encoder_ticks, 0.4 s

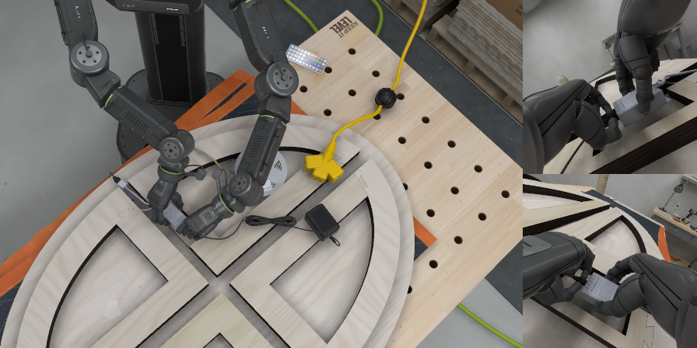R joints 86 -12 -99 45 -129 73 -66, 666 103 73, 22 25 -94, 77 -64 1, 35, tips 13 14 105, 20 62 105, 6 62 105, -9 36 47, -18 35 42. L joints 67 30 -67 50 125 -42 -53, 699 134 61, 14 -48 -86, -67 60 -44, 2, tips 15 -26 91, 16 -43 91, 6 -38 52, -8 -36 47, -18 -35 43. Torso joints 766. Camera 1195 257 1643, -39 4 -92, -5 100 6
3025,1907,918,2559,583,2874,1294,35,13,14,105,20,62,105,6,62,105,-9,36,47,-18,35,42,2805,2391,1289,2619,3471,1570,1447,2,15,-26,91,16,-43,91,6,-38,52,-8,-36,47,-18,-35,43,766

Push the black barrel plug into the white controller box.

3025,1907,918,2559,583,2874,1294,20,16,39,99,19,50,102,6,51,102,-9,36,47,-18,35,42,2800,2401,1278,2660,3458,1595,1476,0,16,-33,88,18,-35,86,5,-38,52,-9,-36,48,-18,-35,43,766
